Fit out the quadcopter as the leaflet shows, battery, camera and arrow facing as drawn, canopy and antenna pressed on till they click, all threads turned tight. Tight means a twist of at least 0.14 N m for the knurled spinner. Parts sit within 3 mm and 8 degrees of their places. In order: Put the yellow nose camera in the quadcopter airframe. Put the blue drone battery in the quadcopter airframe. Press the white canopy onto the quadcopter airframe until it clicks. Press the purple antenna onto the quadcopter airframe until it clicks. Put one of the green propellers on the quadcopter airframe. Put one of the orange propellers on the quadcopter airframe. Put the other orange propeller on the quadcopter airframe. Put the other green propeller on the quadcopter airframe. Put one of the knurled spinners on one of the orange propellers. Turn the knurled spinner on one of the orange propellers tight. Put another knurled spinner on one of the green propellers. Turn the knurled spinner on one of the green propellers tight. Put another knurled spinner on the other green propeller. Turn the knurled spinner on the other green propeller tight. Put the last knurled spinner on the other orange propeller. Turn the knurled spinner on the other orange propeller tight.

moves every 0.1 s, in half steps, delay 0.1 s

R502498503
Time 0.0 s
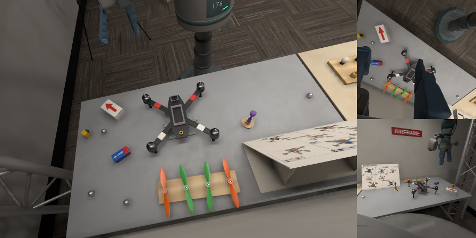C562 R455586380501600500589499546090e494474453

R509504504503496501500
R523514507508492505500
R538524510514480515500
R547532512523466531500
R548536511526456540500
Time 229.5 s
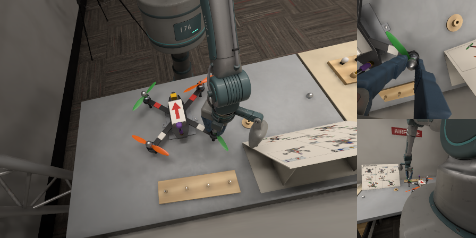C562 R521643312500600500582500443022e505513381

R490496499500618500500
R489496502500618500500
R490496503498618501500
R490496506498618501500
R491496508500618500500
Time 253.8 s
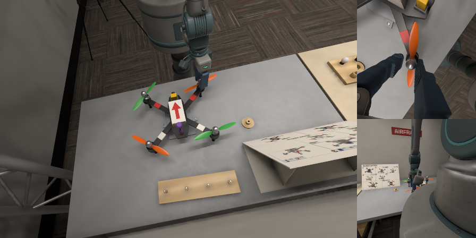C562 R507642373500600501457499590032e501485397

R489498493499384503500
R492498491501392502500
R496498493500408500500
R501498497498446501500
R504498500498482501468
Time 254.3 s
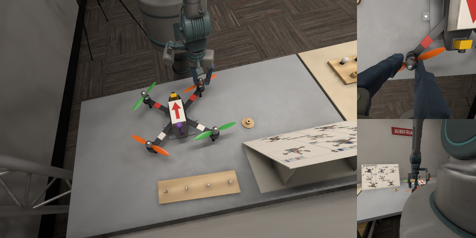C562 R505642371500600501401500515032e499486396

hold
hold
hold
R501498502500508500500
R503498505499540498500
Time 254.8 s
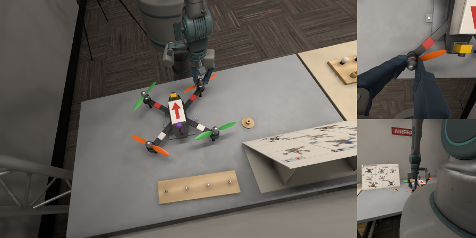C562 R505642371499600501401499512022e500486396

R505498509499576498500
R506498510499602498500
R508498509501614497500
R510498508501618497500
R511498507499618498500
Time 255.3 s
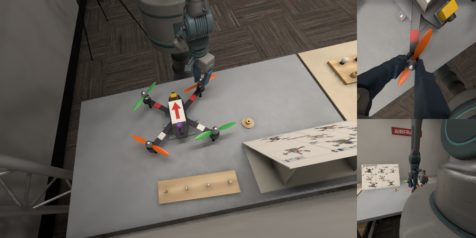C562 R506642373499600501442499581022e501486397

R512498504499620498500
R513498502498620497500
R513498499498618497500
R512498497499618498500
R510498494499618498500
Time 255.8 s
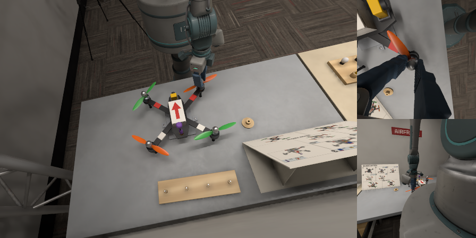C562 R509642373500600501549499587022e503486397

R508498493499618498500
R505498492497618499500
R504498491497618499500
R502498492497616499500
R499498491497616499500
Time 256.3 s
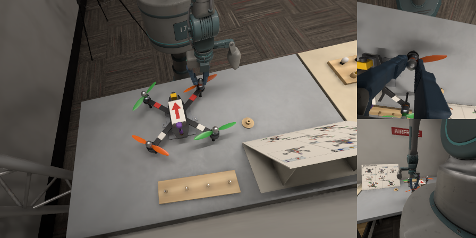C562 R511642370500600500600500494022e503486397

R496498493499618498500
R494498494500618500500
R492498495500618500500
R492498498498618501500
R491498501498618501500
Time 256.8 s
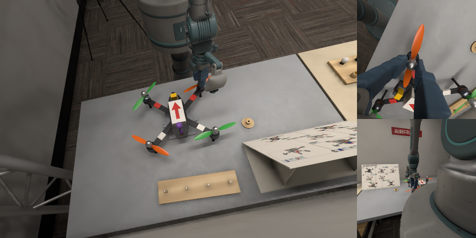C562 R509642368501600500538500408022e502487396

R490498503500618500500
R491498505500618500500
R492498507500618500500
R493498509500608500500
R495498508500592500510
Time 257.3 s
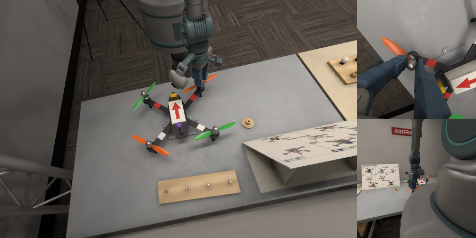C562 R506642368500600499434500425022e500487396

R496498505501556502509
hold
hold
R499496503
hold
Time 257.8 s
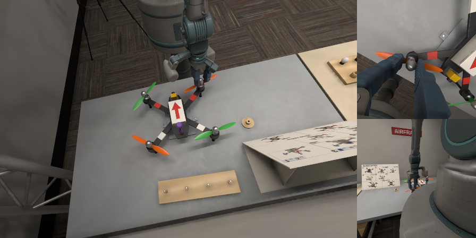C562 R505643369499600500413499451031e500487396

hold
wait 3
R502498499500460500500
R506498494500420500500
R510498494500396500500
R511496496500386500500
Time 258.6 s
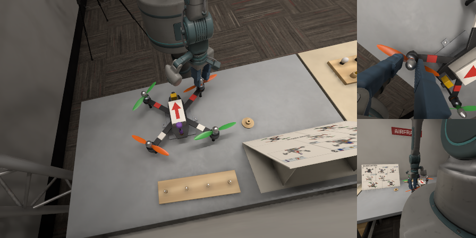C562 R506642368499600500431499427031e500487396

R513496499500382500500
R513498502500382500500
R512498504500382500500
R513498506500382500500
R511498510499382498500
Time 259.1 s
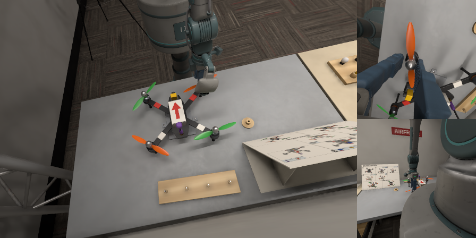C562 R509642367499600500534500406031e502487396

R510498513499382498500
R507498515500382500500
R504498514500382500500
R502498515500382500500
R498498515500382500500
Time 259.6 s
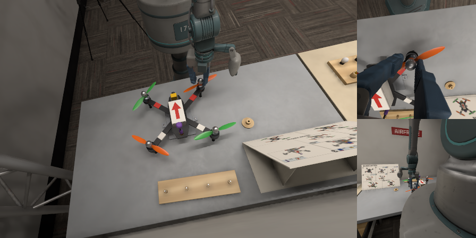C562 R511642370501600499599499489031e504487397

R495498515500382500500
R491498512501382502500
R490498511501382502500
R489498509500382500500
R488498507500382500500
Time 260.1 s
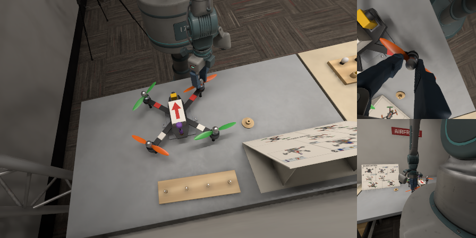C562 R510642373501600500553499585031e503486397

R486498504498382501500
R487498501499382503500
R487498498501382502500
R490498495501382502500
R490498492498382501500
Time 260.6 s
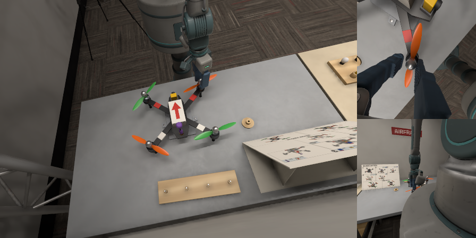C562 R506642373500600501447499585031e501486397

R493498492498392501500
R496496493500408500500
R500496496500444500500
R503498498498482501469
hold
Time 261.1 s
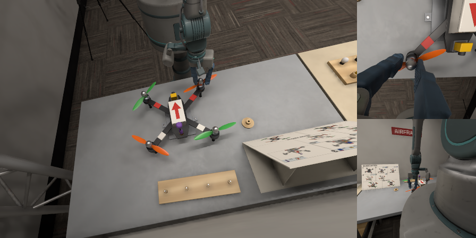C562 R505642371500600501401500512031e499486396

hold
R502498503500500500500
hold
hold
R502498503499508498500
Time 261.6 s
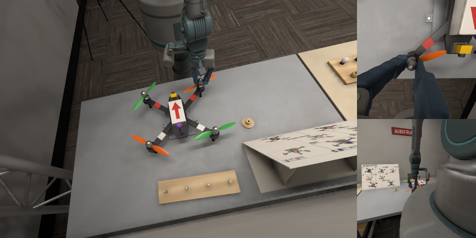C562 R505642371499600500401499511023e500486396

R501498506499540498500
R503498510499576498500
R506498510501602497500
R509498511501614497500
R511498510501618497500
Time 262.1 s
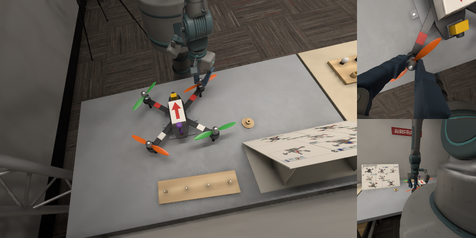C562 R506642372499600500419499558023e500486397

R513498506499618498500
R514498503499618498500
R513498502498618497500
R513498499498618497500
R512498497499618498500
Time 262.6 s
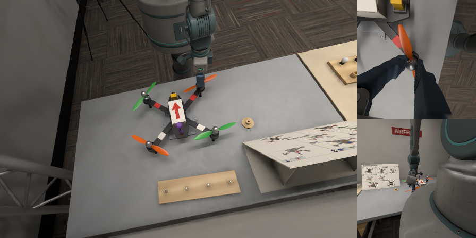C562 R508643373500600501517499599023e502486397

R510498494499618498500
R509498492499618498500
R507498491497618499500
R504498491497618499500
R501498490497618499500
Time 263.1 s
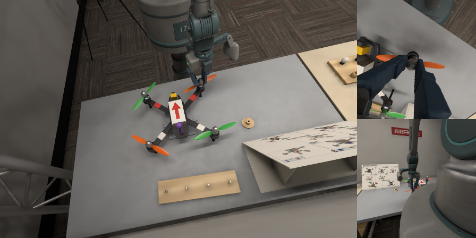C562 R511643371500600501596500527023e504487397

R498498489497616499500
R495498491497618499500
R493498492497618499500
R491498493500618500500
R491498496500618500500
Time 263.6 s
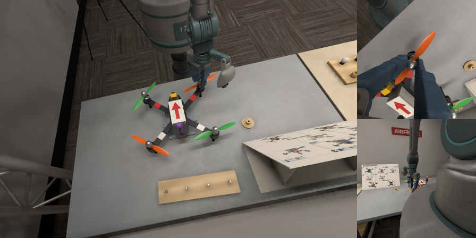C562 R510643368500600500567500425022e503487396

R488498500498618501500
R489498502498618501500
R489498504500618500500
R490498506500616500500
R492498510501608502500
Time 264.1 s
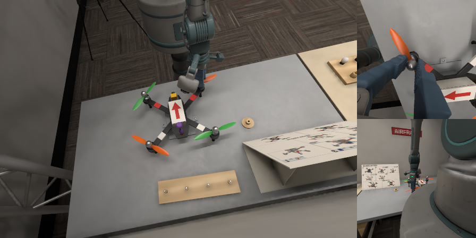C562 R507643368500600500462500408022e501487396

R493498509501592502510
R496498505500554500508
R497498502500520500500
hold
hold
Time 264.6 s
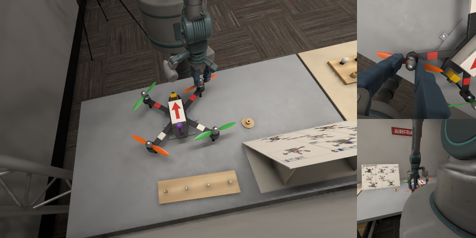C562 R505643369500600500413500451031e500487396

hold
hold
hold
R503496498500460500500
R507496496500418500500
R509496495500396500500
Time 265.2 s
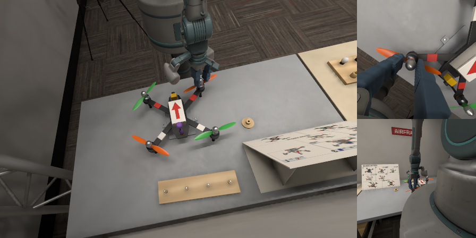C562 R506643368500600500425500434031e500487396

R511498496498386501500
R513498499498382501500
R514498501500382500500
R514498503500382500500
R511498507500382500500
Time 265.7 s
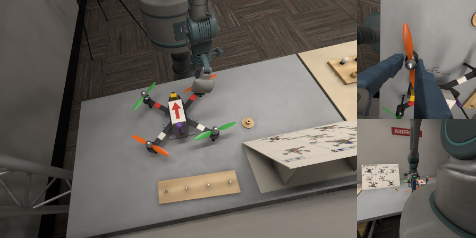C562 R509643367500600500523500403031e502487396

R512498512500382500500
R510496513500382500500
R505496513500382500500
R504498514500382500500
R502498515500382500500
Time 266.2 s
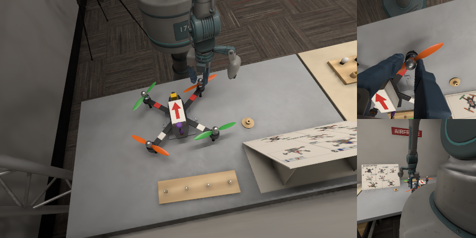C562 R511642370500600500598500478031e504487397

R498498515500382500500
R495498515500382500500
R492498514500382500500
R490498511501382502500
R487498510501382502500
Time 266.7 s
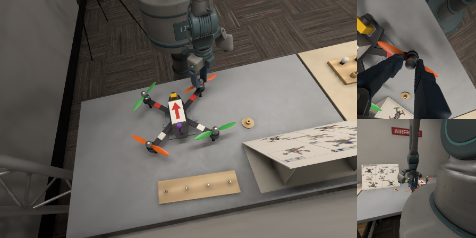C562 R510642373501600500562500578031e503486397

R487498505501382502500
R486498504500382500500
R487498501500382500500
R487498498500382500500
R490498495499382503500
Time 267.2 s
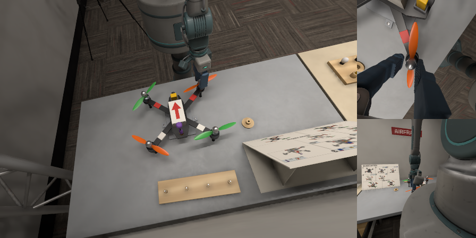C562 R507642373501600501457500590031e501486397

R490498492499382503500
R495498491498392501500
R496498493500408500500
R500498496500444500500
R503498498498482501469
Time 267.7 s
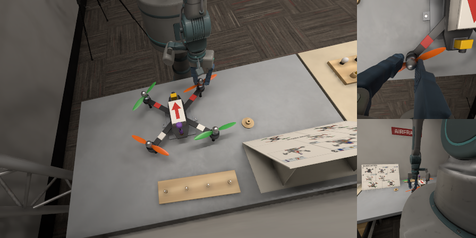C562 R505643371500600501401500515031e500486396

hold
hold
hold
R502498503500500500500
hold
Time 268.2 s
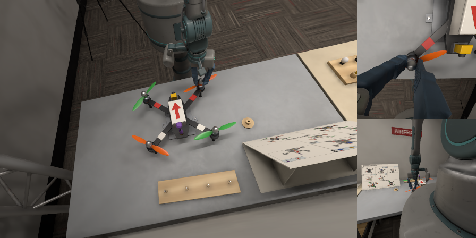C562 R505643371499600500401499512022e500486396

R502496503499508498500
R502498508499540498500
R503498510499576498500
R507498512501602497500
R509498511501614497500
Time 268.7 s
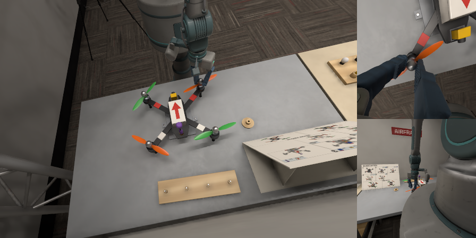C562 R505643372499600500413499549022e500486396

R512498509499618498500
R513498506499618498500
R515498505498618497500
R515498502498618497500
R513498499499618498500
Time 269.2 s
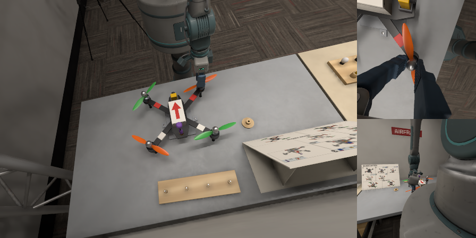C562 R508643373500600501506499600022e502486397

R514498496499618498500
R512498493498618497500
R509498492498618497500
R507498491497618499500
R505498490497618499500
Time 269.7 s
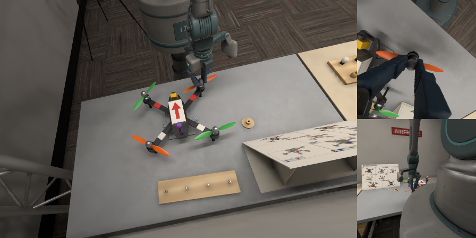C562 R510643372500600501592499538022e503487397

R501496490499618498500
R498496489499618498500
R497498490498620501500
R493498492498618501500
R491498493498618501500
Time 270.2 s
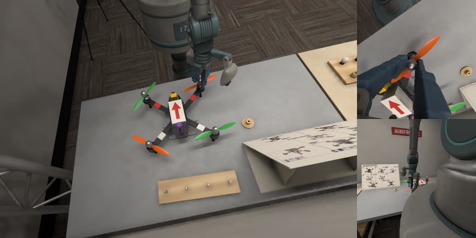C562 R510643369500600500575500433022e503487396

R491498496498618501500
R490498499498618501500
R489498502500618500500
R489498504500618500500
R490498506500616500500
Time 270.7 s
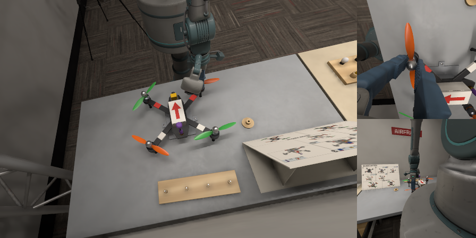C562 R507643368500600500473500404022e501487396

R492498510500608500500
R493498509500594500510
R497498507501556502508
R498498504
R498496504500502500500
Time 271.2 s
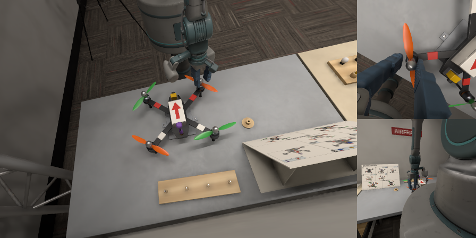C562 R505643369499600500413499451032e500487396

hold
R499498503
hold
R501498502
hold
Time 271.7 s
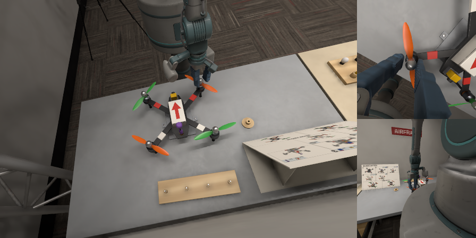C562 R505643369499600500413500451030e500487396

hold
hold
hold
R503498498500460500500
R506496494500418500500
R510496494500396500500
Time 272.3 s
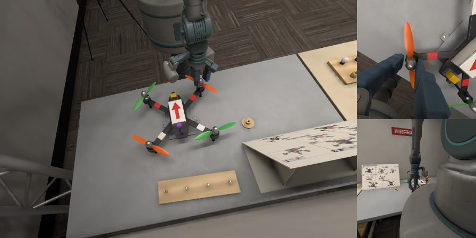C562 R505643369500600500419500441030e500487395

R511496496498388501500
R513498499498382501500
R514498501500382500500
R514498503500382500500
R511498507500382500500
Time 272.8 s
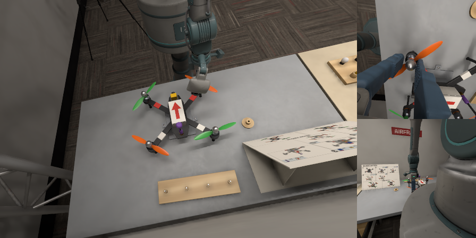C562 R509643367500600500512500401031e502487396

R511498510500382500500
R510498513500382500500
R507498515500382500500
R504498514500382500500
R502498515500382500500
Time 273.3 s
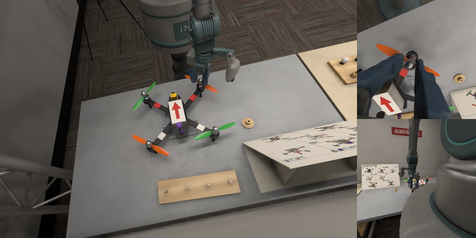C562 R511643369500600500595500467030e504487397

R498498515500382500500
R495498515500382500500
R491498512500382500500
R490498511501382502500
R489498509501382502500
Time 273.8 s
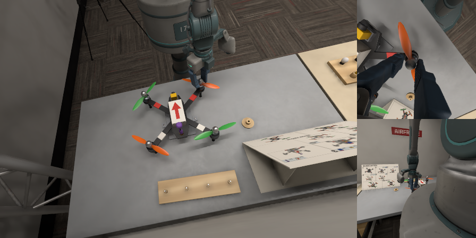C562 R510643373501600500571500571030e503486397

R488498507500382500500
R486498504500382500500
R487498501499380503500
R487498498499380503500
R490498495501382502500
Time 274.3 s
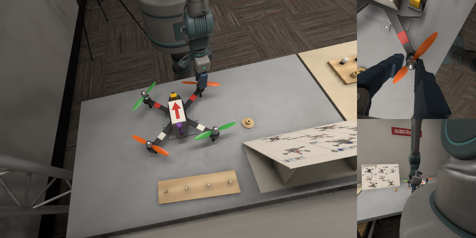C562 R507643373500600500466500594031e501486397

R490498492500384500500
R492498491500392500500
R495496491498408501500
R500496496498446501500
R504498500498482501470
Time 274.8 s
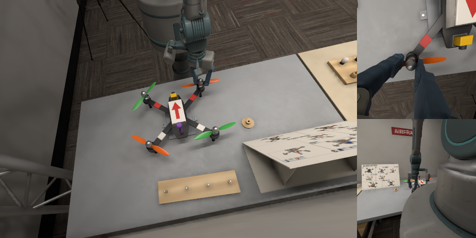C562 R505643371500600501402500520030e500487396

R504498502
hold
hold
R502498503500504500500
R503498505499530498500
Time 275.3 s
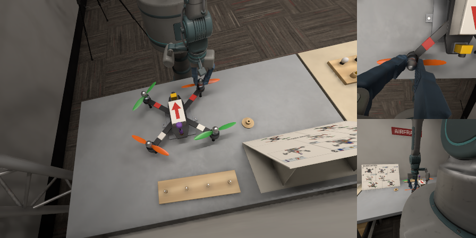C562 R505643371499600500401499512022e500486396

R504498507499558498500
R506498510501586497500
R509498511501606497500
R511498510499614498500
R511498507499614498500
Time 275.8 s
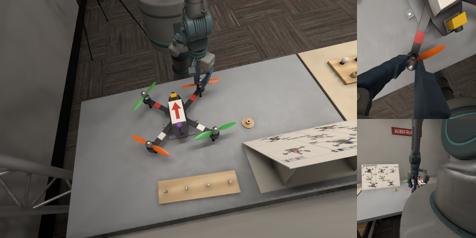C562 R506643372499600501425499567022e501486396

R513498506499614498500
R514498503498616497500
R514498501498616497500
R513498499499616498500
R511498496499614498500
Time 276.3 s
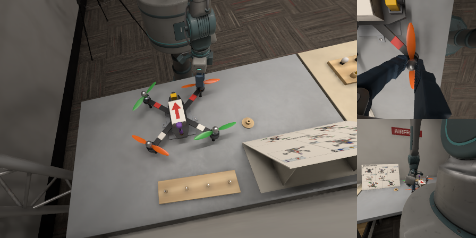C562 R508643373500600501524499597022e503486397

R510498494499614498500
R509498492499614498500
R507498491497614499500
R504498491497614499500
R501498490497616499500
